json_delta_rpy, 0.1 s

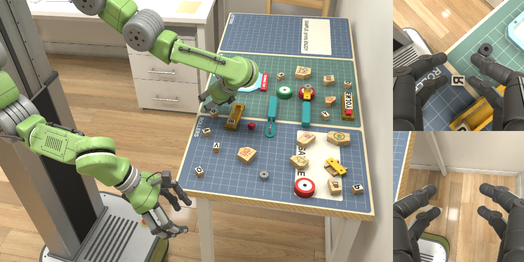R 512 -246 133, 60 14 -79, 23 -97 0, 57, tips 18 -37 146, 18 36 147, -18 36 147, -18 -36 147. L 425 269 61, -49 36 -79, 60 80 0, 30, tips 18 23 146, 18 -23 146, -18 -23 146, -18 22 146. Base. Camera 776 -738 916, -28 68 -68, 94 33 -6

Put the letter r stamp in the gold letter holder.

{"left": {"position": {"x": -0.1, "y": 0.0, "z": -5.9}, "rotation": {"roll": -0.1, "pitch": -0.2, "yaw": -0.2}, "grip": 0.23, "thumb": {"thumb_x": 0.0, "thumb_y": 2.7, "thumb_z": 1.3}, "index": {"index_x": 0.0, "index_y": -5.0, "index_z": 1.8}, "middle": {"middle_x": 0.0, "middle_y": -5.5, "middle_z": 1.8}, "ring": {"ring_x": 0.0, "ring_y": 4.3, "ring_z": 1.3}}}
